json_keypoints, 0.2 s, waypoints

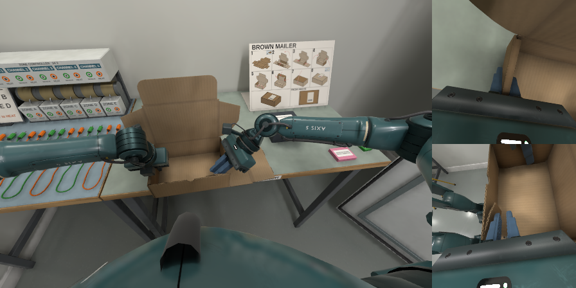R 404 -54 903, -13 70 -70, 98 19 1, 13. L 469 138 874, 37 2 -93, 2 -100 -1, 9. Base. Head -8 46. Camera 109 -12 1332, 69 -10 -72, -15 -99 0
{"right": {"points": [419.4, -138.5, 986.7, 387.9, -57.2, 902.6, 419.8, -51.1, 902.9]}, "left": {"points": [424.4, 136.5, 985.3, 469.6, 123.9, 873.8, 469.1, 152.8, 874.1]}, "base": [0.0, 0.0, 0.000], "head": [-0.148, 0.798]}

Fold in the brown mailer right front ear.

{"right": {"points": [411.4, -133.5, 986.7, 377.7, -53.0, 902.6, 409.6, -46.0, 902.9]}, "left": {"points": [424.2, 136.1, 984.2, 469.8, 128.6, 872.9, 469.4, 148.6, 873.2]}}
